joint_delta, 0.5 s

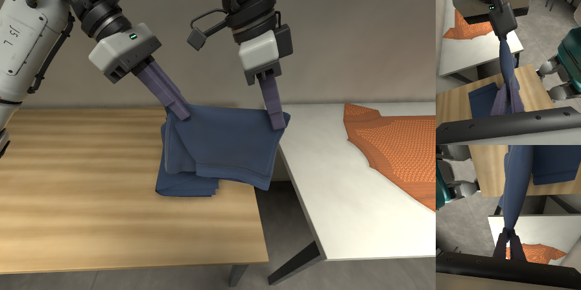R joints 130 2 -114 74 -56 106 -27, 447 -87 1105, -3 -41 -91, 100 -6 0, 9. L joints 78 39 -44 94 -74 102 -34, 459 113 1107, -3 -57 -82, -100 6 0, 10. Torso joints 344. Base. Head 6 45. Camera 151 8 1316, 71 7 -70, 10 -100 0

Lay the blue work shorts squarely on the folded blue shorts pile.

R501502501503500499500496 L501499499500500501502497 B500500636
